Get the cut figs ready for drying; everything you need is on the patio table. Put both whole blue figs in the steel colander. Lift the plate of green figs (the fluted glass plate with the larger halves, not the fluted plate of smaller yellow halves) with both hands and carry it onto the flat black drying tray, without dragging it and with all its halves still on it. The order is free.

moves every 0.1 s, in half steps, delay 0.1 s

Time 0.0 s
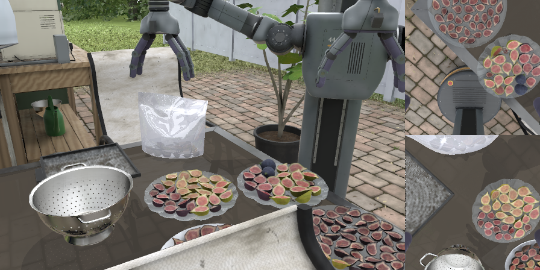C521 R466548508500600500596500473151t522413676i522587676m478587676r478413676e495497609 L590541445500600500404500527151t522588676i522412676m478412676r478588676e690492477

hold
R500494500 L500494500
R500480500e500482500 L500480500e500482500
R502464500e500464500 L500462500e500464500
R502452500e500454500 L502452502e500454500
R502450502e502454500 L502452502e500454500
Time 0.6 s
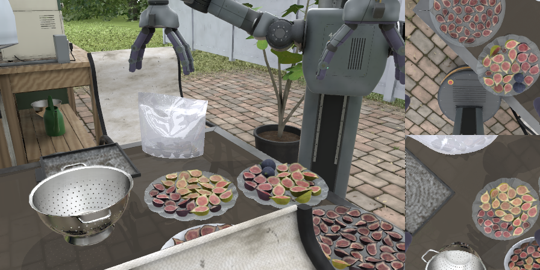C521 R466543508500600500596500473151t522413676i522587676m478587676r478413676e495493609 L590535445500600500404500527151t522588676i522412676m478412676r478588676e690488477

R500454500e500456500 L500456500e500456500
R500468500e498462502 L500468498e502460498
R500486500 L500486500
hold
hold
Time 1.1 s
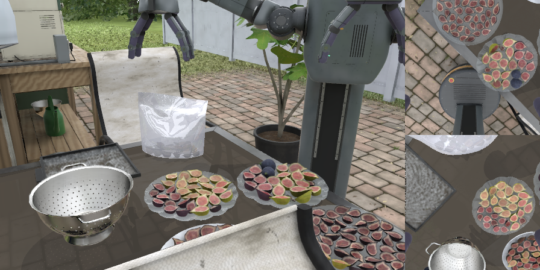C521 R466534508500600500596500473151t522413676i522587676m478587676r478413676e495483609 L590527445500600500404500527151t522588676i522412676m478412676r478588676e690478477

hold
hold
R500500500498496500500t500503500i500497500m500497500r500503500 L500500500t500497500i500503500m500503500r500497500
R500504498496492502500t500512500i500489500m500489500r500511500 L496502500502500502500t500495500i500505500m500505500r500495500
R500508496494484503500i500488500m500488500r500512500 L492506499502502504500t500495500i500505500m500505500r500495500
R499512492491478505500t500510500i500489500m500489500r500511500 L488508501501502506500t500497501i500504501m500504501r500496501
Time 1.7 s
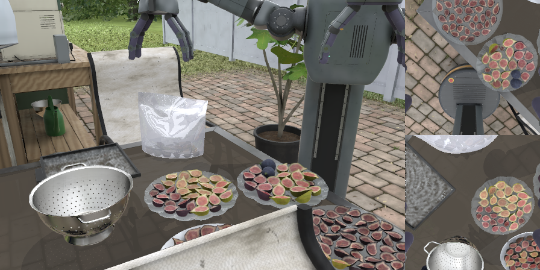C521 R466535508500600499597500476146t522417676i522583676m478583676r478417676e495484610 L589527445499600501404499527150t522585676i522416676m478416676r478584676e690478476

R499516492489472505500t500506500i500491500m500491500r500509500 L486512500503502506500t500491503i500514504m500514504r500486504
R499518492487468505500t500505500i500496500m500496500r500504500 L482514500505502509500t500500501i500503501m500503501r500497501
R499520492487466505500t500505500i500496500m500496500r500504500 L476518501505502513500t500495501i500510502m500510502r500490502
R499520492487466507500t500501501i500490501m500490501r500510501 L472522501504502515500t500505498i500493498m500493498r500507498
R499520490487466507500t500498500i500498500m500498500r500502500 L470526501506504515500t500503498i500493498m500493498r500507498
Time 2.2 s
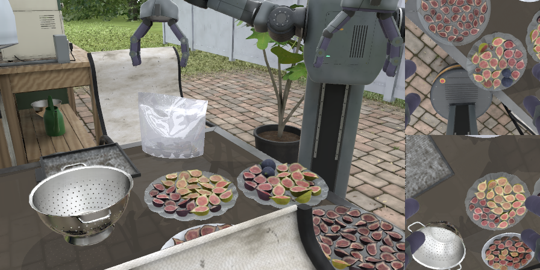C521 R466539505497599488600503503120t522430676i522570676m478570676r478430676e494490615 L584531445492600504405491529135t522579678i522425678m478425678r478575678e690482475

R499520490487466507500t500503500i500494500m500494500r500506500 L468526500506504515500
R497520492487468505500t500515500i500481500m500481500r500519500 L464528498506504517500
R497520492487468505500t500502500i500499500m500499500r500501500 L464528498506504517500i500499499m500499499r500501499
R497520492485466506500t500497499i500508499m500508499r500492499 L466528500508502517500
R497518492485466506500 L466528500508502517500
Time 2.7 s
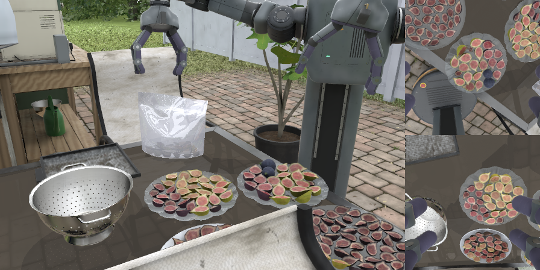C521 R465545502498597475594511533096t522439677i522554677m478554677r478446677e495493620 L575538445478597510408476531144t522582676i522419676m478418676r478582676e689490472

R499518492487466505500 L466528500506504517500
R497520490487466505500t500499500 L466528500506504517500
R497522490485466504500 L464528500506504517500
R497522492485468506500i500501500m500501500r500499500 L464528500506504517500
R497520492487468507500 L466528500506504517500
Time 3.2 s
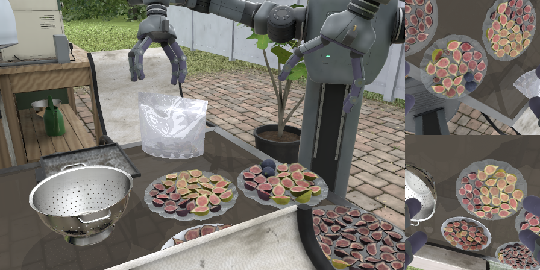C521 R465551499503593463577521560116t522432676i522567676m478567676r478433676e496495624 L564546445464592518414460532145t522582676i522418676m478418676r478582676e687499469

R497518492487466507500 L466530500506502517500e493534493
R497520490487466505500 L464528500506502517500e494532495
R495522489487466505500 L464528500508504517500e491536495
R495522489487466505500 L466528500508504517500e489542495
R495520489485466506500 L466530500506504517500e488542497
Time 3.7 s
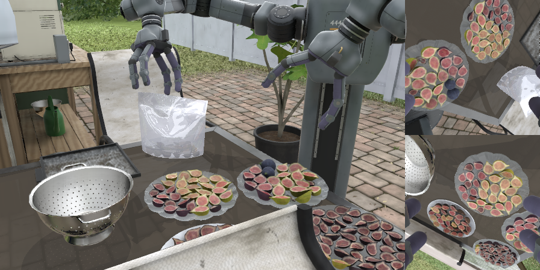C521 R464556496511588454553533578117t522432676i522568676m478568676r478432676e495499625 L554553446452584525422446532145t522582676i522418676m478418676r478582676e684508467

R499520490485466506500 L466530500506504519500e492538499
R499520490487468505500e493522493 L464528500506502519500e488540499
R495520491487468505500 L464528498506502517500
R495520489487466507500 L464530500506504517500
R497524490487466507500 L466534500506504517500
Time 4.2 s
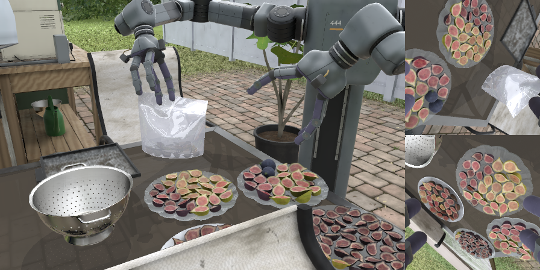C521 R463561493522583449525546585117t522432676i522568676m478568676r478432676e493504623 L544561446440573532433432530145t522582676i522418676m478418676r478582676e680519467

R497520488485466506500 L464528500508502517500
R497522490485466504500 L464528500508502517500
R495520489487466505500 L464528502506504517500
R495520489487466507500 L466530500506504517500
R495520487487468507500 L466532500506502517500
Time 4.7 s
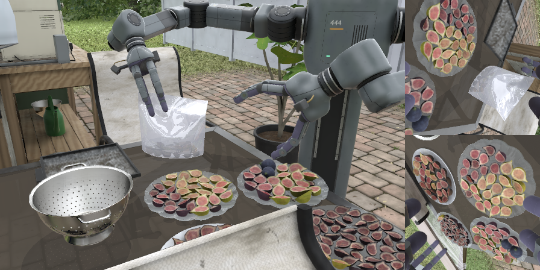C521 R462567490535578448494557582117t522432676i522568676m478568676r478432676e490510618 L533569446431561540446421528145t522582676i522418676m478418676r478582676e673532469

R497520488487468505500 L464530500506502517500
R497520488487466505500 L464530500506502515500
R497522490487466507500 L466536500506502515500
R497522488487466507500 L470542501507502513500
R497520488487466507500 L478546502505502511500
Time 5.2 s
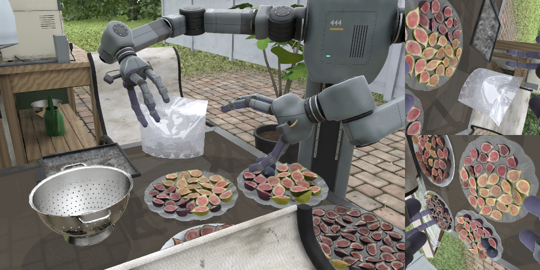C521 R462573487547574452467566568117t522432676i522568676m478568676r478432676e487516609 L523577447425548545459412524145t522582676i522418676m478418676r478582676e663543473

R497520488487466507500 L486548500501502508500
R497524488487468505500 L494546499
R497532488487468505500 L498542500
R497558490489474505500 L500538500
R499586492493482505500 L500532500
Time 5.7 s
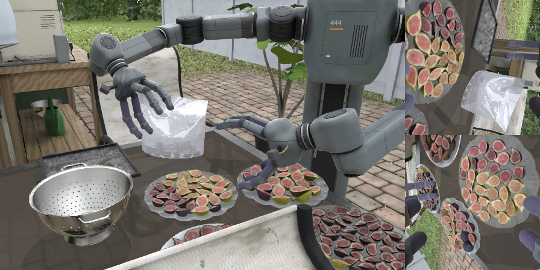C521 R461579484557571459447570547117t522432676i522568676m478568676r478432676e485524597 L520588447423542548464409523145t522582676i522418676m478418676r478582676e656550478

R500592498498490502500 L500524500
R500580500 L500520502
R500556500 L502514500
R500534500 L502508500
R500514500
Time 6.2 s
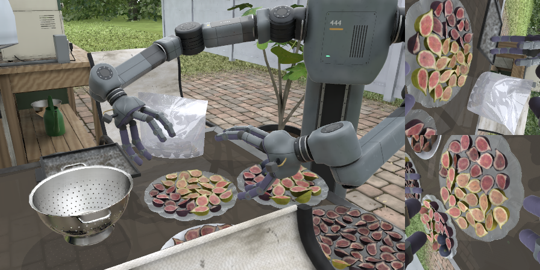C521 R461601483561570463440571537117t522432676i522568676m478568676r478432676e485531589 L520596447423542548464409523145t522582676i522418676m478418676r478582676e654553480

R502504502500500502500
hold
R500498500
hold
hold
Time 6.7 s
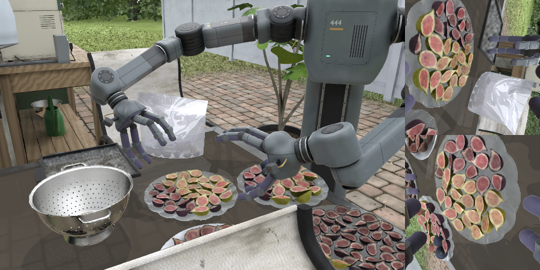C521 R461603483560571463440571537117t522432676i522568676m478568676r478432676e485532589 L520597447423543547464410523145t522582676i522418676m478418676r478582676e654553480

hold
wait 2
R502504498 L500504500502500500500
R502512496 L498512500
R505524494 L494524503
R507536495 L491536505
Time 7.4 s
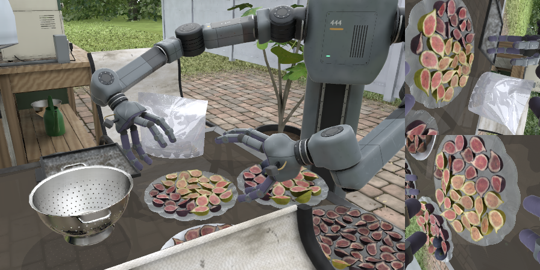C521 R461604483560571463440571537117t522432676i522568676m478568676r478432676e485532589 L519598447423542548464409522145t522582676i522418676m478418676r478582676e653553481

R511544493 L489546507
R513548493 L489548507
R511544493 L489542505
R511534493 L491534505
R509522495 L491524505
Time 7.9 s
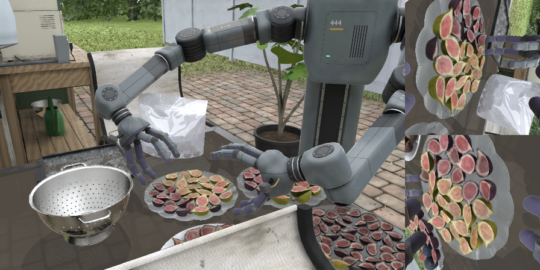C521 R464616481560571463440571537117t522432676i522568676m478568676r478432676e486537586 L517610448423542548464409522145t522582676i522418676m478418676r478582676e644556487

R504514496 L496516504
R502506498 L498506502
hold
Li500498500m500498500
R502504498498500498500i500502500m500502500
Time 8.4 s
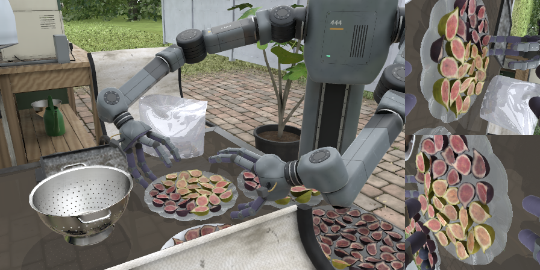C521 R465618480560571463439570537116t522432676i522567676m478567676r478432676e487538585 L516612449423542548464409522143t522582676i522420676m478420676r478582676e639556490

Li500497499m500497499
Li500496499
Lm500496499
Ri500503500m500503500 Li500495499m500496499
Lm500496499
Lm500496499
R506500497m500503500 L496500502i500495498
R511498495i500503500 L491498505m500496499
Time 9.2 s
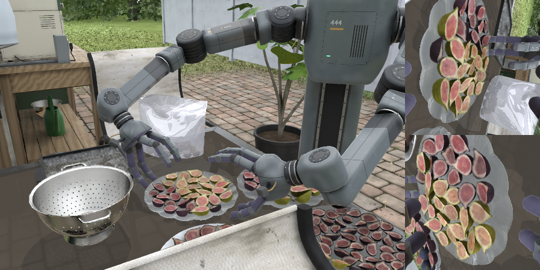C521 R465618480560571463440570537117t522432676i522568676m478568676r478432676e487538585 L516612449423542548464409522143t522582676i522419677m478419676r478582676e639556490

R513498491 L487498509i500495498m500496499
R515498490e500492502 L487498511m500497499
R517498490 L485500510
R515498492 L485500508m500499499
R515500492i500499500m500499500 L485500510i500499500
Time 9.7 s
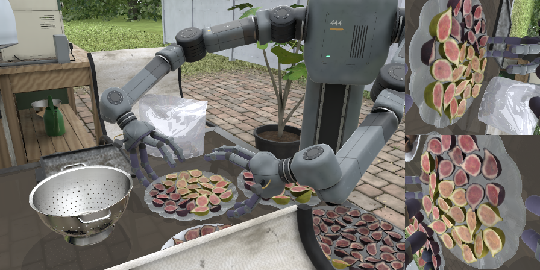C521 R468617478560571463440571537119t522432676i522570676m478571676r478432676e486537586 L513612451423543548464409522147t522582676i522416675m478416676r478582676e637556491

R517500490i500497500m500496501 L485498512m500501500
R522500486i500494500m500494501 L482498514i500502501
R524496487498500498500i500492501m500492502 L480496516m500504502
R521490488496500498500i500490501m500490502 L482486518501502506500i500505502m500506503
R515480492i500490502m500489503 L486476519499500508500i500506502m500507503
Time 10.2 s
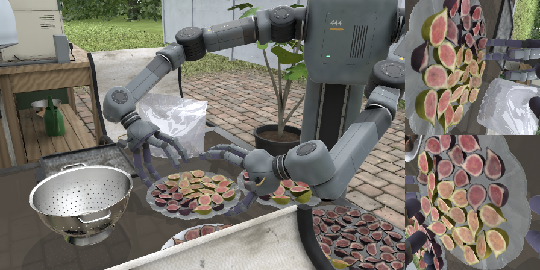C521 R471617476559572463439569538123t522432676i522574675m478575674r478432676e486536586 L509611452424544547462410523150t522582676i522413674m478412673r478582676e633554494

R513470493494500497500i500489502m500487503 L492466513i500507503m500510504
R515460494i500488502m500485503 L494456513i500508503m500512504
R513452495496500500500i500488502m500483502 L492448513501502506500i500509503m500514505e523488478
R509448495i500489502m500484502 L493448511i500509503m500514505e523484478
R509450495i500490501m500485501 L493450509i500509503m500514505e518486484
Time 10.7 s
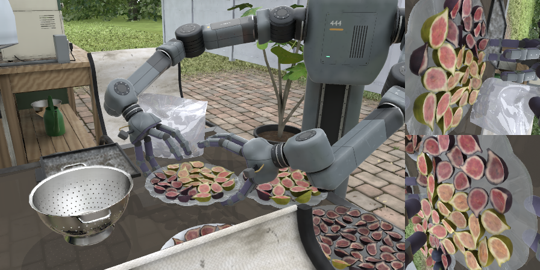C521 R472609476559571461439570536117t522432676i522568676m478570676r478432676e485533589 L508602454423543547464410524147t522582676i522416675m478414674r478582676e642554487

R508458497i500493501 L495458508m500513504
R510470497 L495468508
R509480495i500496501m500490502 L495478509m500513503
R507488495m500491502
Ri500497501
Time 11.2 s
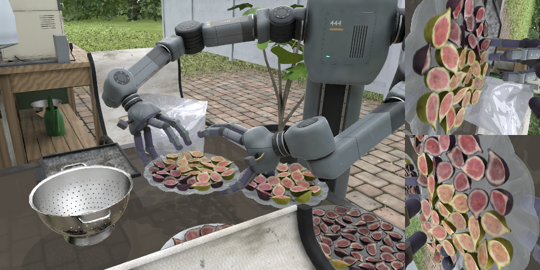C521 R473603476559571461439570536114t522432676i522565676m478566676r478432676e485530592 L508596454423543547464410524144t522582676i522419676m478418676r478582676e646551483

Ri500497501m500491502 Li500505501
Rm500491502
Ri500497500m500491502 Lm500510503
Rm500491502
Ri500497500 Li500503501
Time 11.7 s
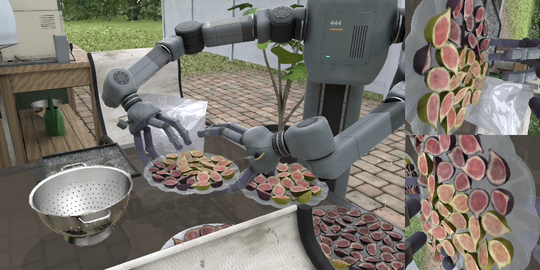C521 R473603476559571461439570536116t522432676i522567676m478568676r478432676e485530591 L508596454423543547464410524143t522582676i522420676m478419676r478582676e646551483

hold
Ri500498501m500490501e500510498 Li500502501m500510503
hold
Re504514504 Li500502501
Lm500509503
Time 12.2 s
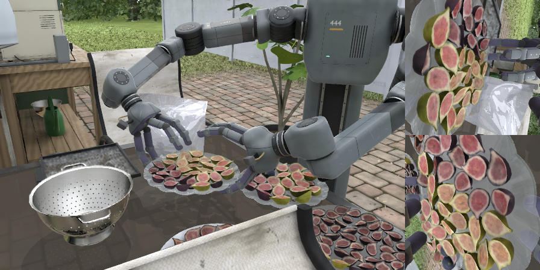C521 R473603476559571461439570536117t522432676i522568676m478568676r478432676e485532591 L508596454423543547464410524144t522582676i522419676m478419676r478582676e646551483

Re504520502
hold
Re504520500
Ri500496500e504522500
Re504524498
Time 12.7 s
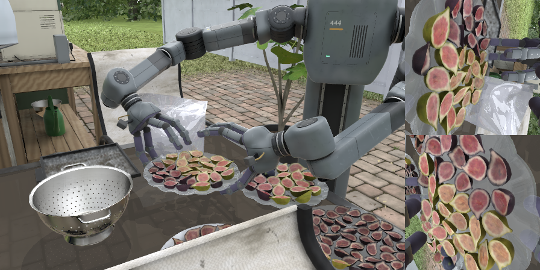C521 R473602476559571461439570536117t522432676i522568676m478568676r478432676e486536592 L508596454423543547464410524145t522582676i522418676m478418676r478582676e646551483

Re506522501
Rm500490502e506522501
Re506524499 Lm500511504
Re506526497
Re508528497
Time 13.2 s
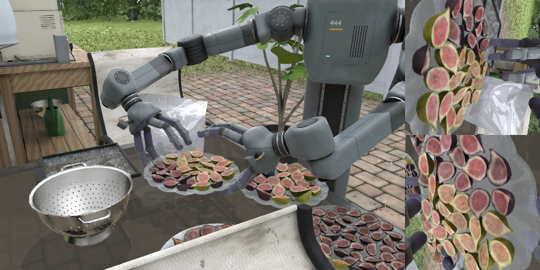C521 R473602476559571461439570536117t522432676i522568676m478569676r478432676e488542592 L508596454423543547464410524145t522582676i522418676m478417676r478582676e646551483

Rm500489502e508530497 Li500503500
Ri500497501e510530497
Re511532495 Lm500512503
Re513532493
Re515534494 Li500502501
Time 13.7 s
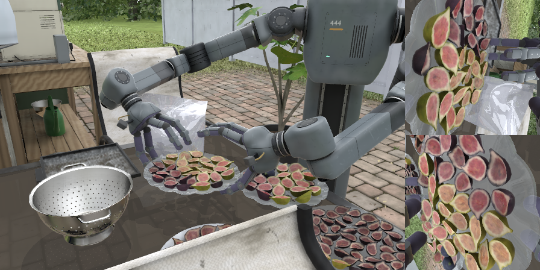C521 R473603476559571461439571536117t522432676i522568676m478569676r478432676e490550591 L508596454423543547464410524144t522582676i522419676m478418676r478582676e646551483

Rm500488502e515534490 Lm500512503
Re515536488
Re515534488
Re518534486
Re520534484
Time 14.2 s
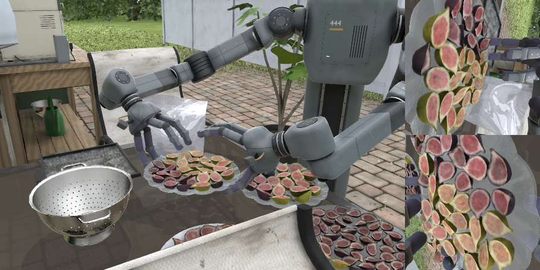C521 R473603475559571461439571536117t522432676i522568676m478569676r478432676e494559589 L508596454423543547464410524145t522582676i522418676m478418676r478582676e646551483

Re520534482
Re520534482 L493490509
Re520532480
Re523530478
R508492499e520526480 L495490509
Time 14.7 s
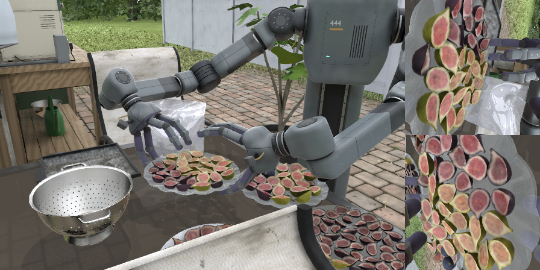C521 R473602475559571461439571536117t522432676i522568676m478569676r478432676e499567584 L508596453423543547464410524145t522582676i522418676m478418676r478582676e645551483

R512492499m500488501e513518491 L499490510
R518492502i500496500 L507488513i500502502
R528490505 L517486514
R540486506 L526482515
R551484510498502500500m500489502 L536480518502502504500i500504501m500511504
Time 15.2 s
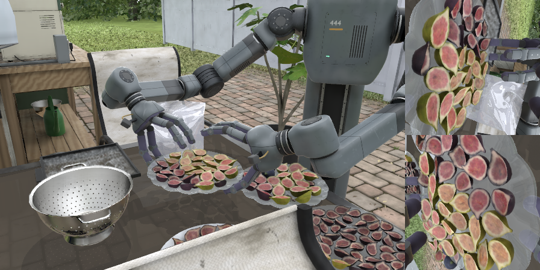C521 R476602476559571461439570536116t522432676i522568676m478567675r478432676e502572584 L511595454423543547464410524146t522582676i522417676m478418676r478582676e650551481

R561482513498504500500 L546478521502504504500
R570478518 L558476523502504502500i500505501
R580476521500504498500i500497501m500489502e530530542 L568474526504504502500m500513504
R588478524500504498500 L573474528504506504500
R592480526498504498500 L577476531504506504500
